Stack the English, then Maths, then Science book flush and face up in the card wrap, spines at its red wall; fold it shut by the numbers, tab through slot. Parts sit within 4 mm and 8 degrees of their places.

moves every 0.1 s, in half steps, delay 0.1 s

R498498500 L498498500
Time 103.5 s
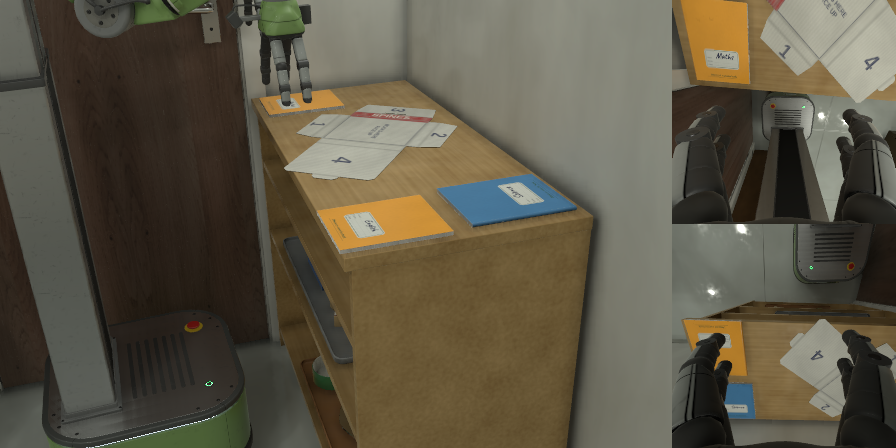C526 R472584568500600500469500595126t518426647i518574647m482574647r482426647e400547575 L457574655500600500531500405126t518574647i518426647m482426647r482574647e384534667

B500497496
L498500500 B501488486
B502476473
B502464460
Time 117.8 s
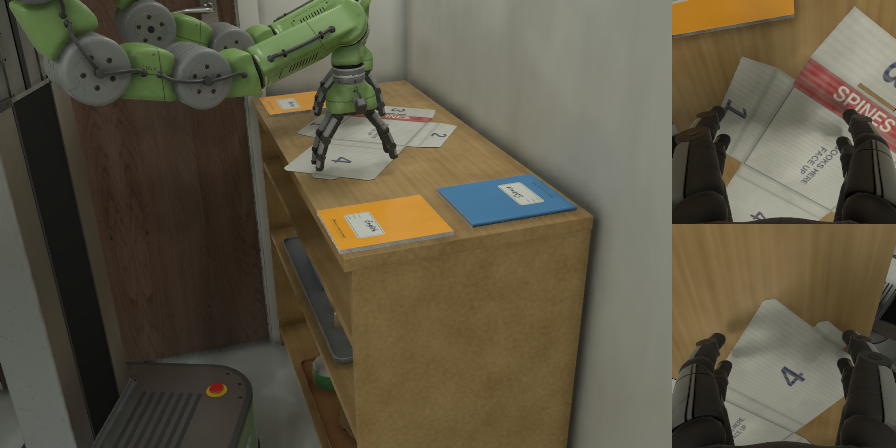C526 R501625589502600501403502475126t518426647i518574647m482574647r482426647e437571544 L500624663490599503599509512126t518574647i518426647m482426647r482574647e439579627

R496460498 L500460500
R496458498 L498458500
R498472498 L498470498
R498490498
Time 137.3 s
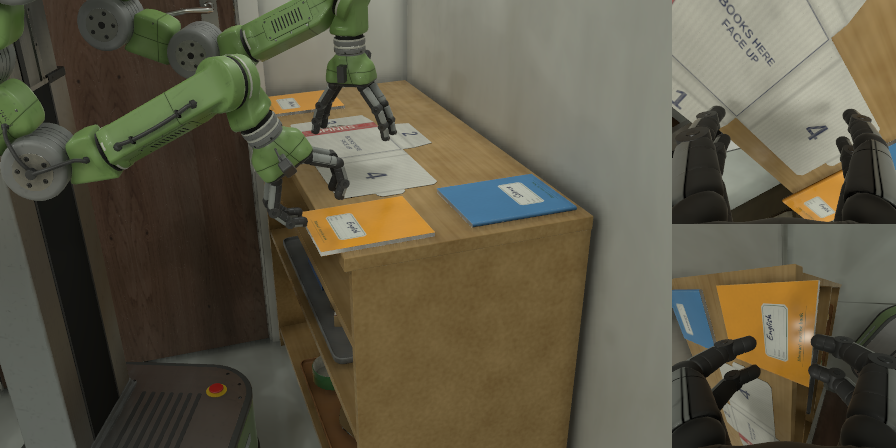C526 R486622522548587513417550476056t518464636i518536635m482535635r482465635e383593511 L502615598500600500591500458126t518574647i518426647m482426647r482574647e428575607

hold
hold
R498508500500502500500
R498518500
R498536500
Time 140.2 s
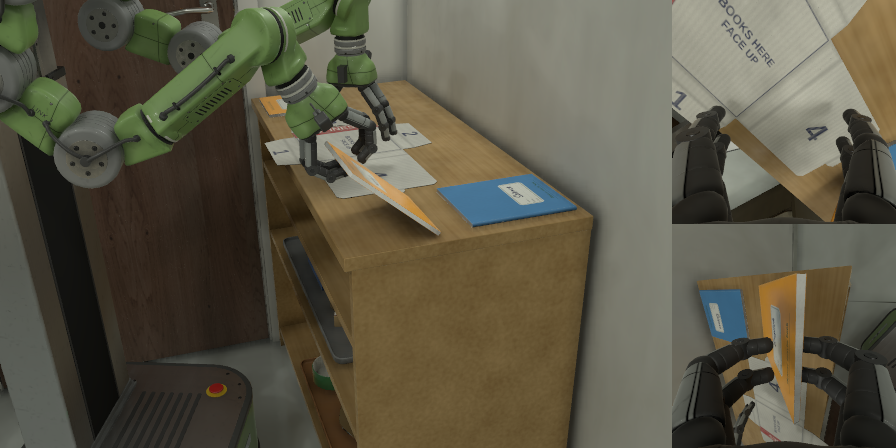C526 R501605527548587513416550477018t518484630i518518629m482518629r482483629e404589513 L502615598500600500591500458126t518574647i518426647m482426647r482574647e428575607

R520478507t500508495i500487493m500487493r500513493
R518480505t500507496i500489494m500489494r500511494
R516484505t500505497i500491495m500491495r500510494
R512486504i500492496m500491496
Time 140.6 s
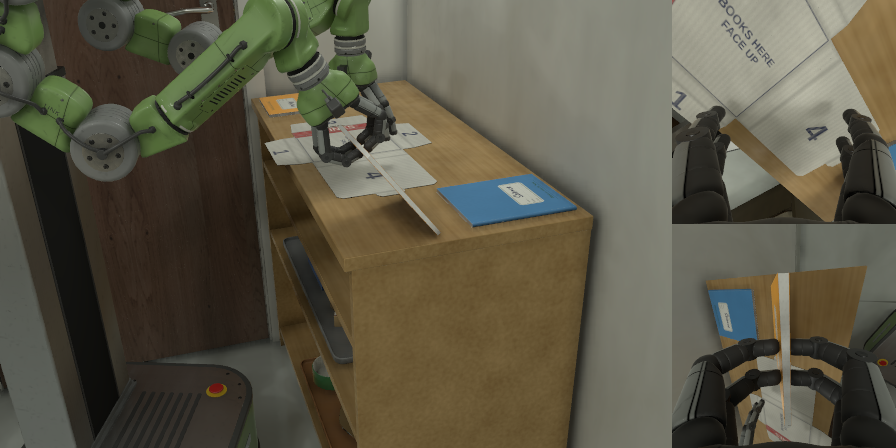C526 R505602528548587513416550477004t518489627i518510625m482510625r482490626e409587513 L502615598500600500591500458126t518574647i518426647m482426647r482574647e428575607

R510488504
R508492502m500492496
R506492502
R502488500
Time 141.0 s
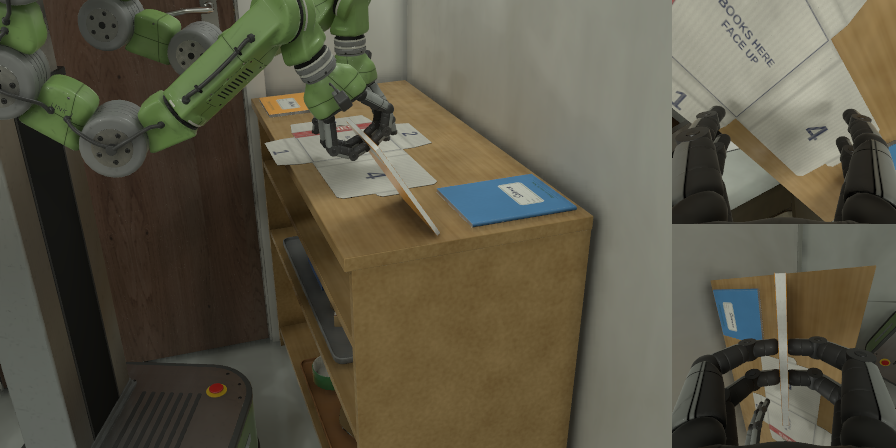C526 R508600528548587513416550477004t518489627i518509625m482509625r482489627e412586514 L502615598500600500591500458126t518574647i518426647m482426647r482574647e428575607

R500478500
R498462500
R498452500
R496456500
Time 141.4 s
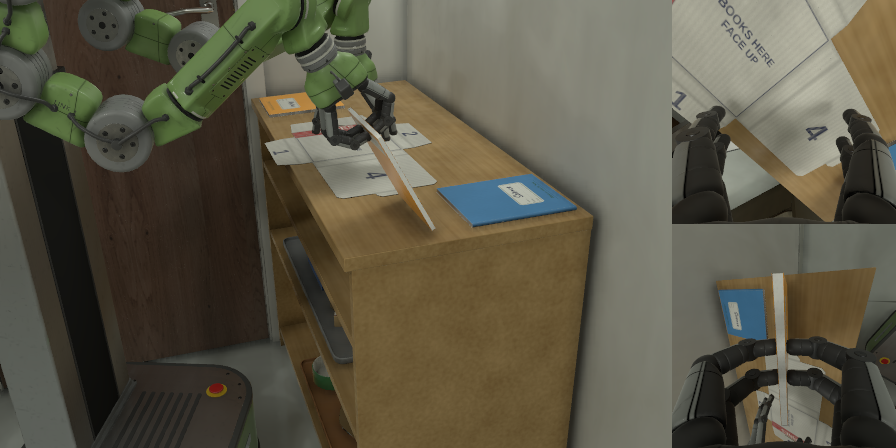C526 R508594529548587513416550477004t518489627i518509625m482509625r482489627e414584514 L502615598500600500591500458126t518574647i518426647m482426647r482574647e428575607

R496470500
R498484500
hold
hold
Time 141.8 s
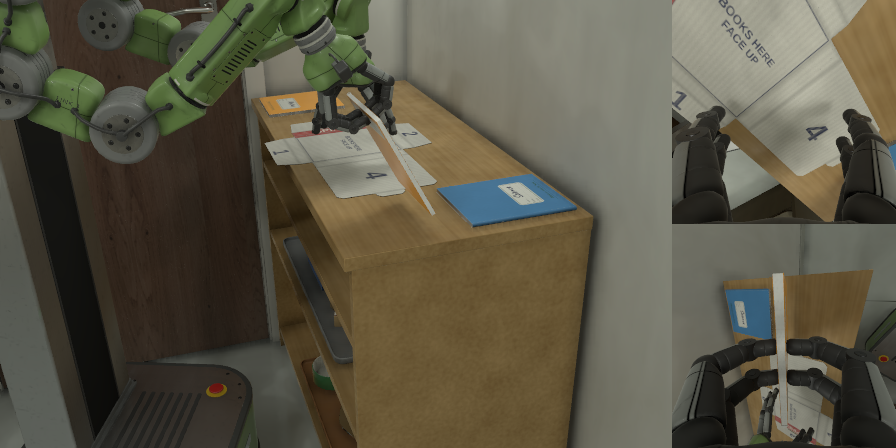C526 R508589529548587513416550477004t518489627i518509625m482509625r482489627e417581514 L502615598500600500591500458126t518574647i518426647m482426647r482574647e428575607

hold
hold
B499501503
Rt500505496 B495505513
B489510527
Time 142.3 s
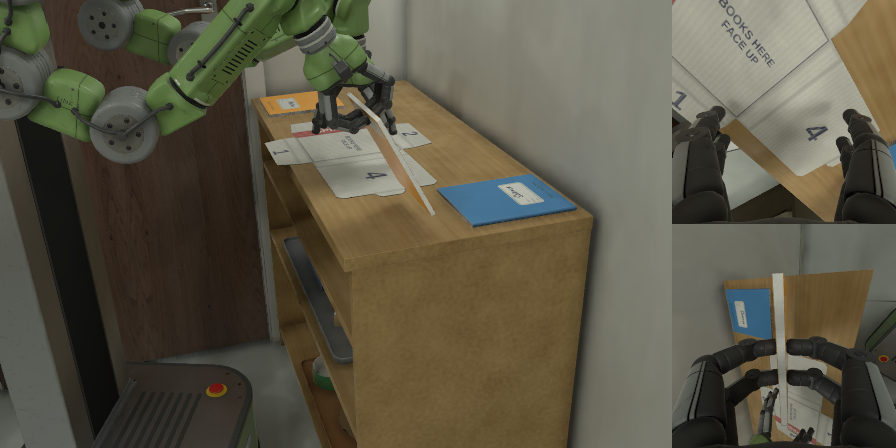C526 R508589529548587513416550477004t518489627i518509625m482509625r482489627e417581514 L502615598500600500591500458126t518574647i518426647m482426647r482574647e428575607

Ri500493497 B482515542
B477519554
Rm500493497r500511493 B473523564
B470525570
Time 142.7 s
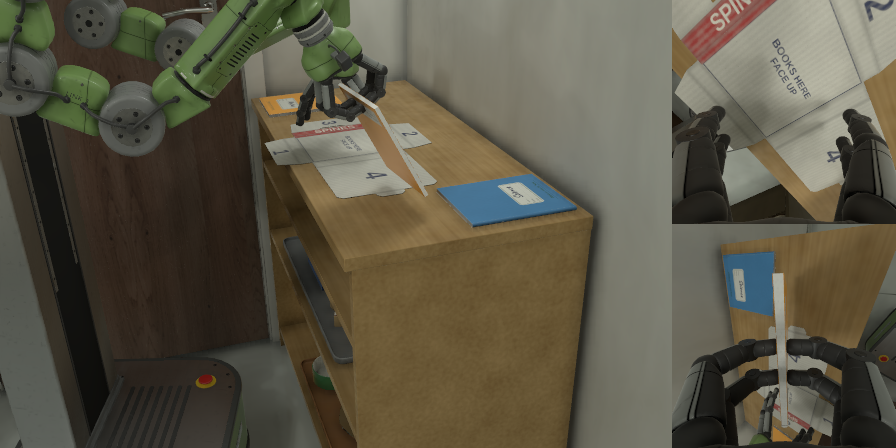C526 R505589550546587519420550468004t518490627i518509626m482509625r482489627e415581525 L491615618500600500595500469126t518574647i518426647m482426647r482574647e416575619

B468526574
Rm500492496 B468526574
B469525572
B472523567
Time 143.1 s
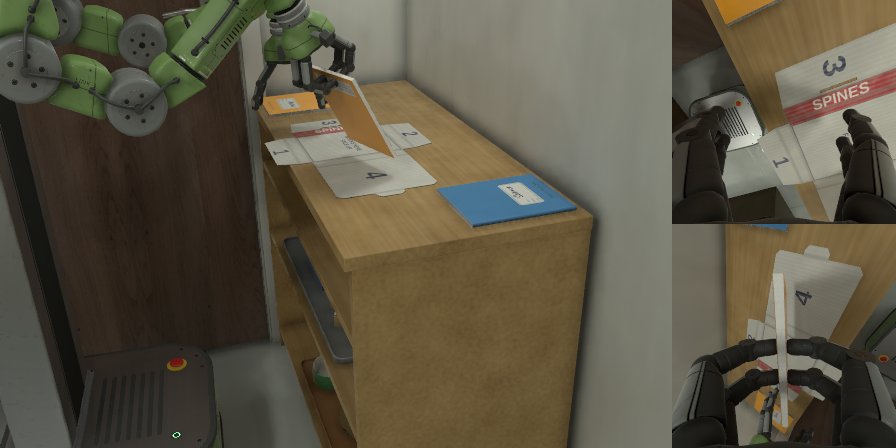C526 R490589595540587529430550449004t518490627i518509626m482510626r482490627e408581551 L460615658500600500600500493126t518574647i518426647m482426647r482574647e384575642

B476520558
B480517548
B485512534
B492507520
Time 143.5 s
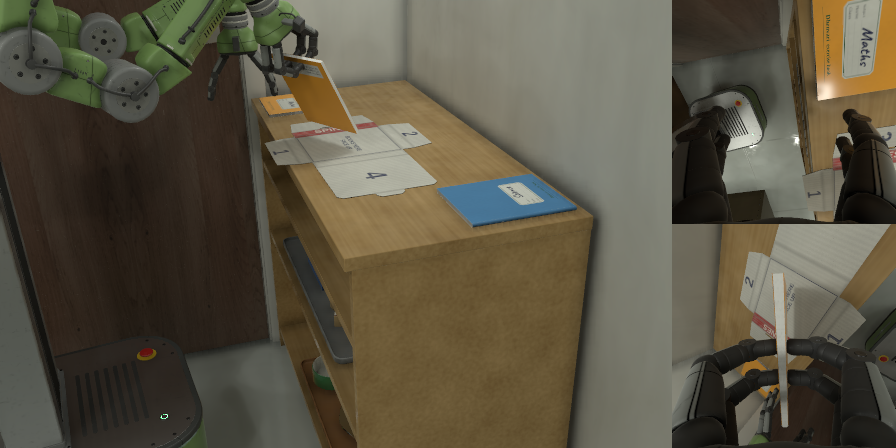C526 R475589620536587534438550439004t518490627i518509626m482509626r482490627e403581562 L436615678501600500600499508126t518574647i518426647m482426647r482574647e368575649

hold
Rr500511492
hold
hold
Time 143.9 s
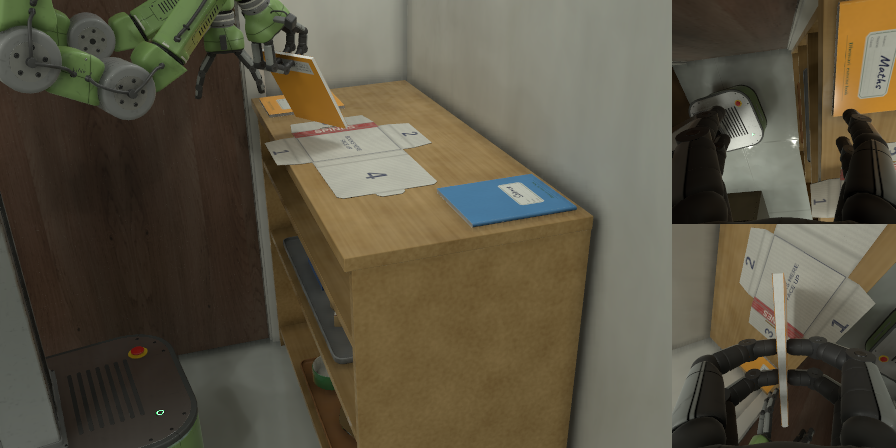C526 R472589625535587536440550437004t518490627i518509626m482510626r482490627e401581565 L431615681501600500599499511126t518574647i518426647m482426647r482574647e363575650

hold
R500496500500504500500
R512498500500510500500
R530500503500520498500
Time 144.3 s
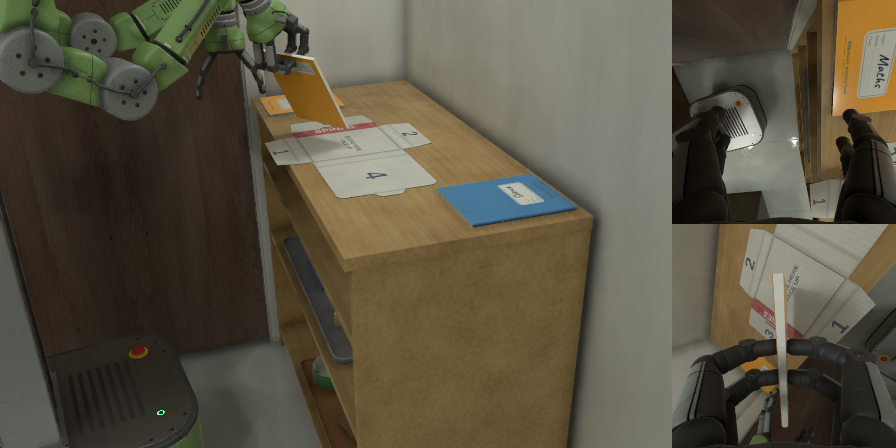C526 R472589625535587536440550438004t518490627i518509626m482510626r482490627e401581565 L431615681501600500599499511126t518574647i518426647m482426647r482574647e363575650

R540500503500526498500
R546498506502530500500
R546498506502532500500
R546498506500532498500
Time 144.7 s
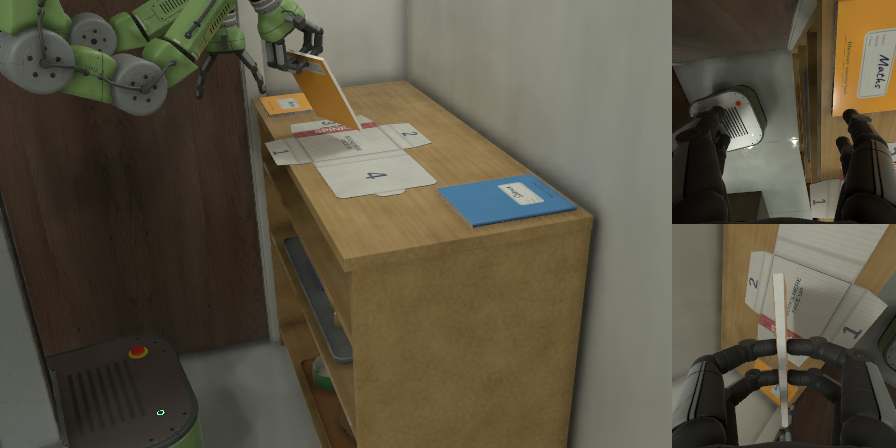C526 R481589626540587529430550449004t518490627i518509626m482510626r482490627e406580569 L431615681500600500599500511126t518574647i518426647m482426647r482574647e363575650

R546498506500532498500
R544498506500532498500
R542498505500530498500
R532498503500522498500
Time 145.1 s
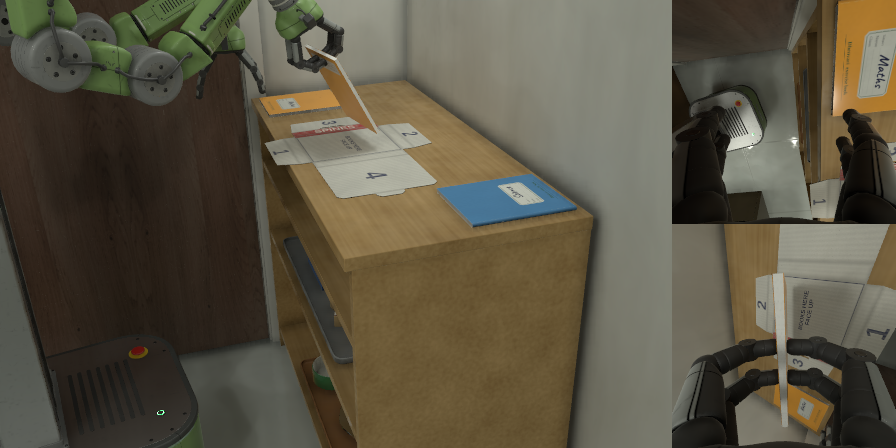C526 R491590627546587519420550467004t518490627i518509626m482510626r482490627e412577575 L431615681501600500599499511126t518574647i518426647m482426647r482574647e363575650

R520498501500514498500
hold
hold
hold
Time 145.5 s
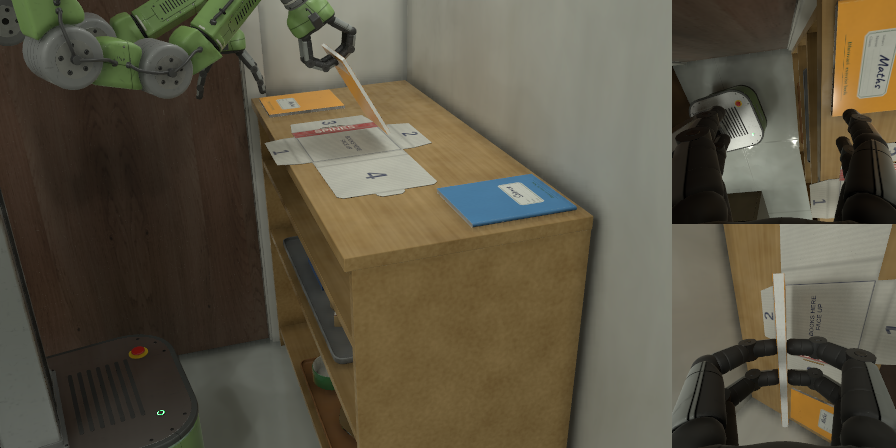C526 R496590628548587513417550477004t518490627i518509626m482510626r482490627e415576578 L431615681500600500599500511126t518574647i518426647m482426647r482574647e363575650

Rr500511491
hold
hold
R500506498
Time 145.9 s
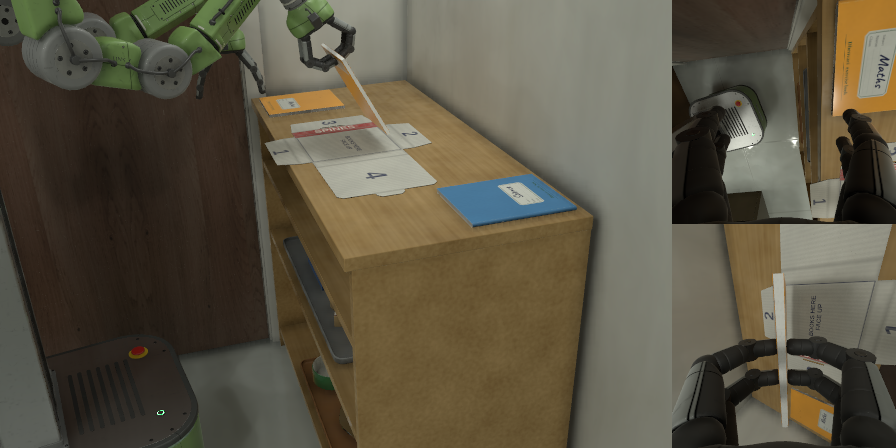C526 R496590628549586513417550477004t518490627i518509626m482510626r482490627e415576578 L431615681500600500599500511126t518574647i518426647m482426647r482574647e363575650

R502516498502500500500
R502530498
R504536498
R502528498
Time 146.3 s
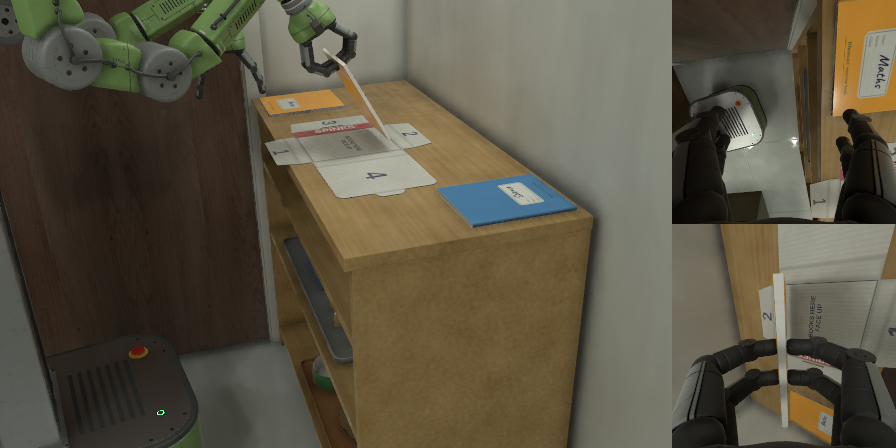C526 R497594628548587513417550477004t518490627i518509626m482510626r482490627e414578577 L431615681500600500599500511126t518574647i518426647m482426647r482574647e363575650

R500514498t500504498i500495498m500494498r500509494
R498504500500500500500t500501499i500498499m500498499r500503498
R500498500t500499500i500501500m500501500r500499500
R498496498
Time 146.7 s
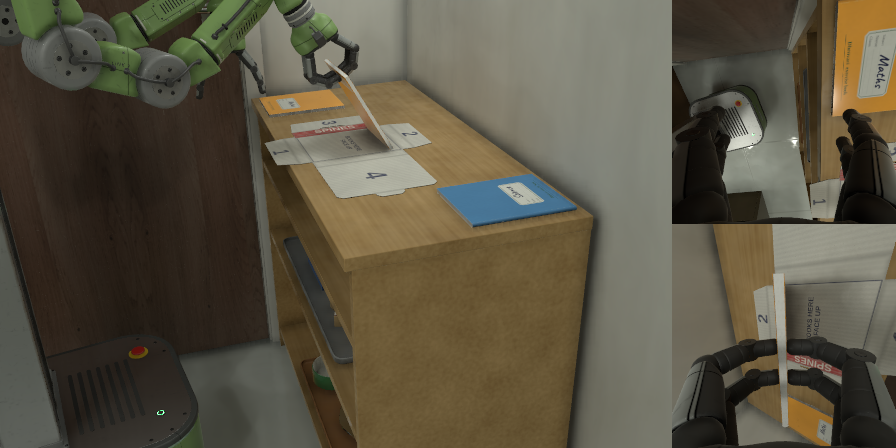C526 R497598627548587513416550477004t518489627i518509626m482510626r482490627e414579576 L431615681500600500599500511126t518574647i518426647m482426647r482574647e363575650

R494500496
R486506496t500499500
R480512495t500497500i500502500m500502500r500498500
R476518493t500490502i500510502m500510502r500491502
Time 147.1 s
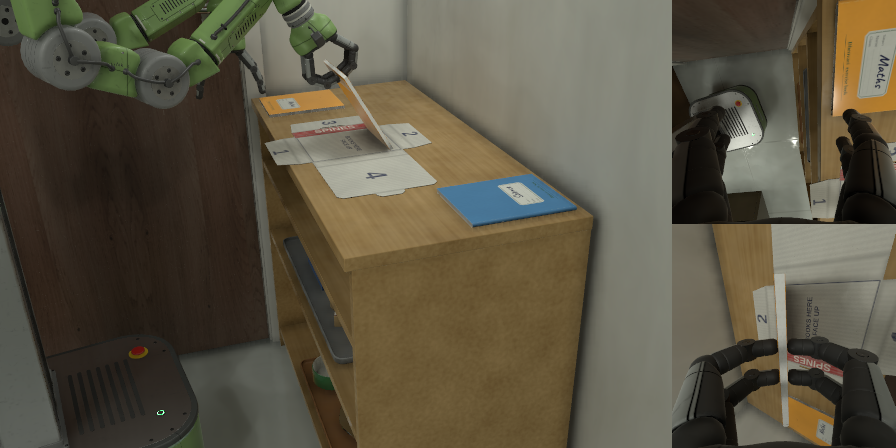C526 R496599627548587513416550477007t518488627i518511626m482511626r482488627e413580576 L431615681500600500599500511126t518574647i518426647m482426647r482574647e363575650

R474522491t500496502i500506503m500506503r500496502
R472526491t500493502i500509503m500509503r500491502
R472530491t500498501i500503502m500503502r500496502
R470538491500500502500t500493501i500508501m500508501r500491501
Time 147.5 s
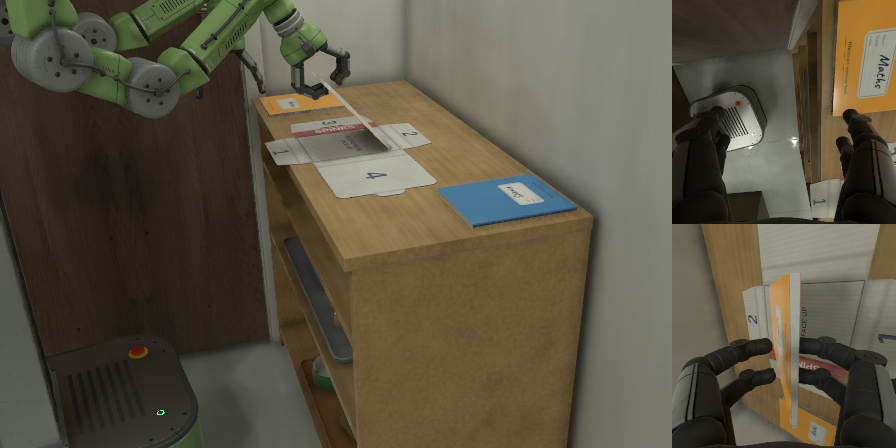C526 R491603626548587513417550477021t518481629i518518629m482519629r482482629e408584573 L431615681500600500599500511126t518574647i518426647m482426647r482574647e363575650

R472542491500500504500t500499501i500503501m500502501r500498501
R474544493500500504500t500494501i500507501m500507501r500494501
R478546493498500506500t500499500i500502501m500503501r500498501
R480548493498500506500t500493500i500507500m500509500r500493500
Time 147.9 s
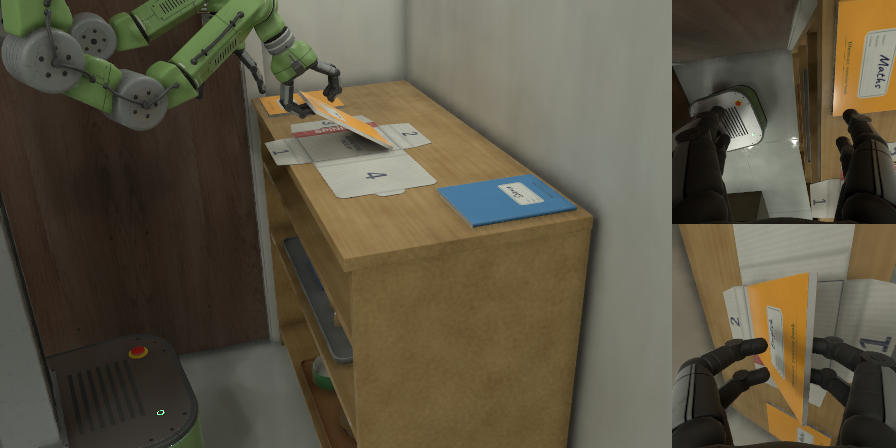C526 R485613624546588513415548477035t518475631i518526631m482526631r482475631e402588569 L431615681500600500599500511126t518574647i518426647m482426647r482574647e363575650

R484544495498500506500t500499500i500501500m500504500r500498500
R486540496498500506500t500494501i500507502m500506502r500494502
R488538496500500506500t500498500i500503500m500500499r500498500
R488530496500500504500t500494503i500509505m500505505r500493505
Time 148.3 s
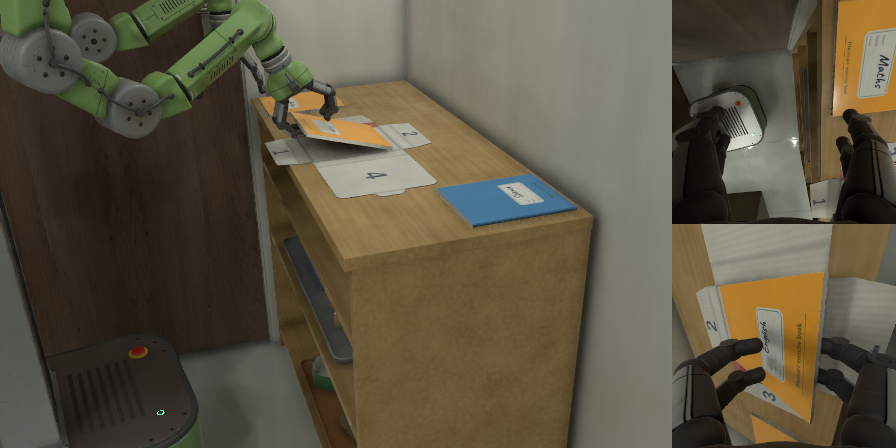C526 R482623623542590512413544476046t518470631i518532632m482533632r482470632e400591567 L431615681500600500599500511126t518574647i518426647m482426647r482574647e363575650

R486518496t500493508i500512512m500509512r500490511
R482504495t500491511i500508510m500508513
R480496493i500502505m500508510
R480494493t500495504i500499501m500505506
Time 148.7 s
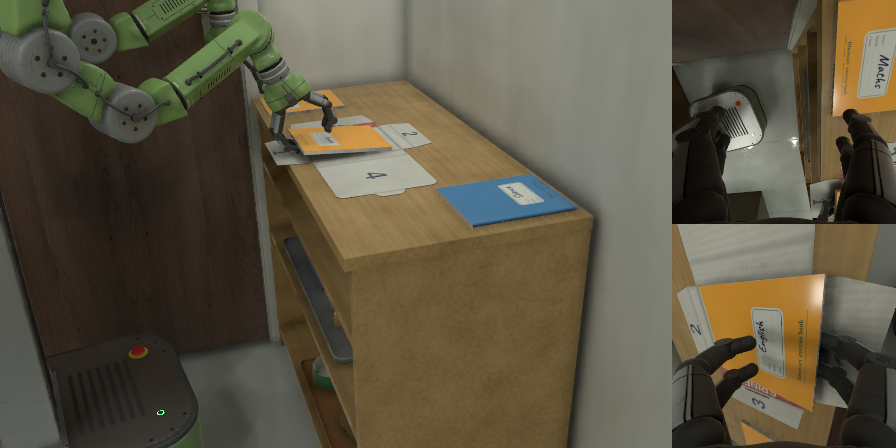C526 R479627622541590511413543476064t518462639i518542642m482541642r482460641e399592566 L431615681500600500599500511126t518574647i518426647m482426647r482574647e363575650

R480498495
R486502496t500500499m500506501
R494504498
R504506500m500507499
